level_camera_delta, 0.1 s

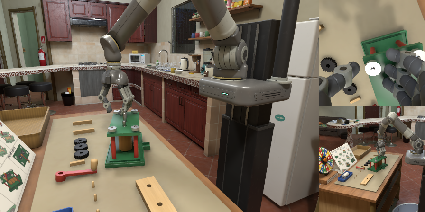R -192 249 866, 0 100 0, 98 0 -20, 43, tips 0 -34 176, 30 32 178, 0 33 178, -30 32 178. Base. Camera 412, 0 26 96, 100 0 0

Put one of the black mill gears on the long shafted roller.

R500486500500500500501t500500500i500500500m500500500r500500500 B500500500
